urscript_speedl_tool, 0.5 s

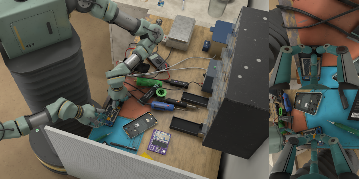R -133 1202 679, 63 74 23, -70 67 -26, 8, tips 0 -12 146, 10 6 146, -10 6 146. L -62 1247 806, 3 99 10, 99 -5 16, 15, tips 0 16 132, 13 -8 132, -13 -8 132. Base. Camera 1259, 1 82 58, 100 -1 0

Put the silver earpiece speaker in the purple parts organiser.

speedl(in_tool([0.000, 0.000, 0.000, 0.00, 0.00, 0.00]), a=5) # right
rq_move(241) # right
set_thumb([0.000, 0.000, 0.000]) # right
set_index([0.000, 0.000, 0.000]) # right
set_middle([0.000, 0.000, 0.000]) # right
speedl(in_tool([-0.001, -0.001, 0.009, 0.00, 0.00, 0.00]), a=5) # left
rq_move(228) # left
set_thumb([0.000, 0.000, 0.002]) # left
set_index([0.000, 0.000, 0.000]) # left
set_middle([0.000, 0.000, 0.000]) # left
set_base([0.000, 0.000, 0.000])
